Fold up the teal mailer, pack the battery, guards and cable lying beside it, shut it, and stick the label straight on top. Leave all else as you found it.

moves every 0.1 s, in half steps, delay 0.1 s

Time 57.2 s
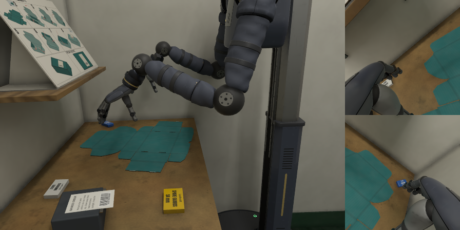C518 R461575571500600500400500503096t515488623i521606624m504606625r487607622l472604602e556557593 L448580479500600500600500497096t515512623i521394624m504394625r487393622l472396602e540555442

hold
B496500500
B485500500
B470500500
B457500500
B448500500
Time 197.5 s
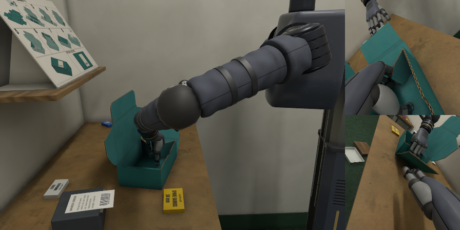C518 R503618550493598484463483409029t555604574i527643596m505654602r483645598l461622587e589565585 L483620477499600501486501401051t515484624i521418626m504417626r488419622l472416609e502543384

Lt499516500
Lm499500500l500501501
Rt501500500i500500501l499501499 Li500498500
Rt511493504i500496506m500497503r500498501 Lt499507500i500499500
Rt523468520i499486515m501489510r500479515l501491507 Lt500504500i500500501m500501500l500501500
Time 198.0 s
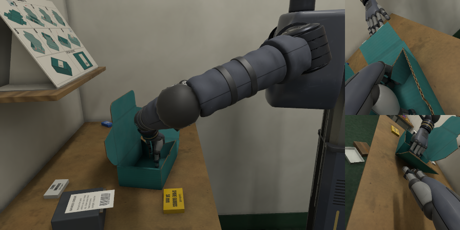C518 R503618550493598484463483409030t558603575i527643598m505653603r483644598l460622586e589565585 L483620477499600501485501401064t514495624i521416625m504418625r488419622l472416610e501542384

Rt514439538i498471523m501474518r504429519l507456519 Lt500501500i501501500
Rt481416545i497470520m502466517r507403485l515425499 Lt500498501m500502501
Rt441415531i498481511m501469511r506425455l515432469 Lt500496500i500503500
Rt445442512i499490505m501479506r504468451l505462458 Lt500494501
Rt470473500i500495502l506491472 Lt501492500i500504501
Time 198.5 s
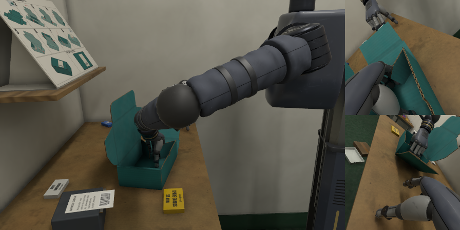C518 R503618550493598484463483409096t527499626i524610623m506611624r490541574l475539571e589565585 L483620477499600501486501401064t514496624i521416625m504418625r488419622l472417609e501543384

Rt488489497m500495501l504500490 Lt501490500i500505501m500502501
Rl502501496 Lt501489500
Lt501488500i500506500m500503500
Rt498504501i500497500m500496500 L503524495t501498500i500497500m500493500r500490500l500493499
R494498495497500501500t499512501i500489500m500488500 L504506502i500496500m500491500l500489498e495492506
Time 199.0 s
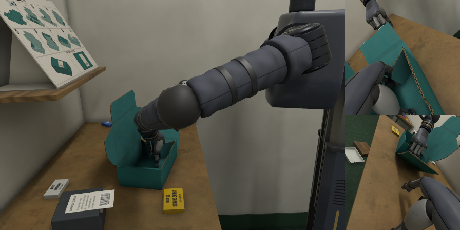C518 R503618550493598484463483409096t515489623i524601626m506605625r490540566l479539559e589565585 L483620477499600501486501401060t515492624i521416626m504418625r488417622l472415609e501542384

R489494490492500503500m500488500 L505482513t501501500i500495500m501490500r500493500l500490498
R490492489491500505500t500511500m500488500 L508468535t500503500i501495499m501492500l500494498
R494492488492500503500t500510500i500492499m500488500e496498498 L511458547t500504500m500499500l501499499
R496492489492498503500t500512500i500489500m500488500 L511448541l500502501
R494492488492498503500t500505500i500498500m500499500 L506434529t500502500m499503500l499502501
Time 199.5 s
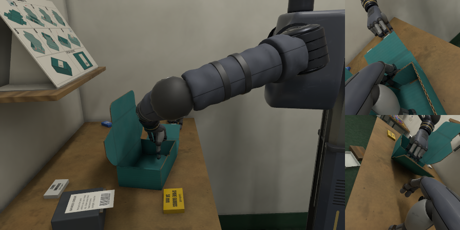C518 R500616547491597477464475410062t515508625i523585625m506585625r490540566l479539559e588565585 L485611485500600500485500401071t515495624i521410625m504409626r488410622l474408608e498537389

R493492488492500503500t501515499i500494500m500494499r500500498l500500498 L503434499
R493492488491500505500t500503500i500497500m500497500r500500499l500499500 L498442466m500501500
R494492488492500503500t500509499i500493499m500493499r500500499l500500499 L496464447501502498500e513476449
R498494490495500502500t500496500i500499500m500499500r500500501l500500501 L498488444503502499500
R496496494496500503500 L498502444
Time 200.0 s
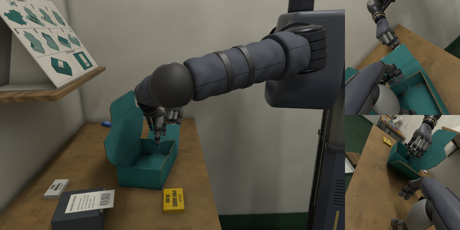C518 R499614544488595470465468412046t515518624i523579625m506579625r490540565l478539559e587567583 L484599477500600501485501401071t515496624i522410625m504410626r488410622l472408608e500531380

R495498496496500503500 L495504445500502500500
R496496494496500500500 L496502443
R498496495496500500500 L496502443501502498500
R496496494495500502500 L496500443
R496496494495500502500 L496506443500502500500
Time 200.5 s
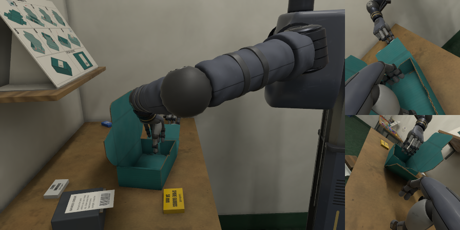C518 R497613542487593465465463414052t515513624i524580625m506580625r490540566l478539559e587568582 L483599459500600502483502401071t515496624i522410625m504410626r488410622l472408608e507531367

R495494491495498502500 L494530442502502501500e525506466
R494492490494498504500 L495556446e521512475
R493492488491500505500 L497580465
R493492488492500503500 L499590488
R496496494495500502500 L502574501
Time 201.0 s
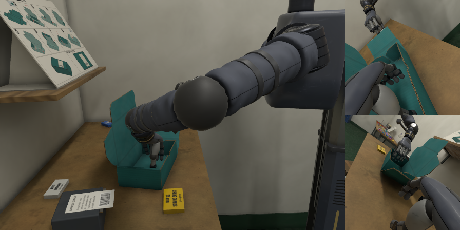C518 R496611539484590460467457416052t515513624i523580625m506580625r490540566l478539559e586570581 L482616450500600503482503402071t515496624i522410625m504410626r488410622l472408608e511537363

L501546503
L502528501
R500500500 L502530496
L501530494
Lt499496500
